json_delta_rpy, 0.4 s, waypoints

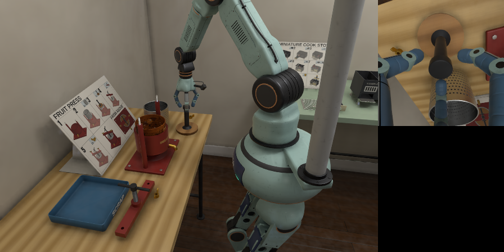R 280 -379 934, 0 0 -100, 86 51 0, 53, tips 0 -35 146, 30 17 146, -30 17 146. Base. Camera 291 763 1506, -2 -86 -51, -100 3 -2

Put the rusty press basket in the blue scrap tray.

{"arm": {"position": {"x": 5.0, "y": 5.8, "z": 32.5}, "rotation": {"roll": 0.0, "pitch": 0.0, "yaw": 1.0}, "grip": 0.50, "thumb": {"thumb_x": 0.0, "thumb_y": -13.1, "thumb_z": 0.0}, "index": {"index_x": 11.8, "index_y": 7.2, "index_z": 0.0}, "middle": {"middle_x": -11.6, "middle_y": 6.3, "middle_z": 0.0}}, "base": {"forward": -0.1, "left": 0.1, "turn_left": 0.0}}
